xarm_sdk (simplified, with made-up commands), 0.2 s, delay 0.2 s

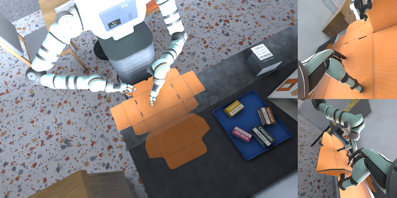R 375 -131 830, 22 34 -91, 49 77 41, 29, tips 13 11 91, 13 68 91, 5 36 62. L 459 -18 790, 0 0 -100, -67 74 0, 62, tips 13 11 103, 13 -89 104, 5 -36 62. Base. Camera 829 -126 1682, -39 7 -92, 45 88 -12
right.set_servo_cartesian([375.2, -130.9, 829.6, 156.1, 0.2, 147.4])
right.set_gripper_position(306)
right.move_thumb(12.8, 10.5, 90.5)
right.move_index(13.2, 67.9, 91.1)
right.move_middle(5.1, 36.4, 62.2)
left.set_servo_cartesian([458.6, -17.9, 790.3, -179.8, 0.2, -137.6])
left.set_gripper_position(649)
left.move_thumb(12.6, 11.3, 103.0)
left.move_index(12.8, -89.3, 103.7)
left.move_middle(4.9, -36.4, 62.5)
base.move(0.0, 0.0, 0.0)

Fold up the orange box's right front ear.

right.set_servo_cartesian([375.1, -59.2, 804.5, 161.9, -0.1, 147.6])
right.set_gripper_position(296)
right.move_thumb(13.2, 11.9, 90.3)
right.move_index(12.9, 67.1, 91.2)
right.move_middle(5.9, 36.4, 62.3)
left.set_servo_cartesian([459.0, -16.6, 783.1, -179.9, 0.1, -137.5])
left.set_gripper_position(488)
left.move_thumb(13.8, 6.6, 104.4)
left.move_index(13.0, -89.3, 104.1)
left.move_middle(4.9, -36.4, 62.4)
base.move(0.0, -0.1, 0.0)
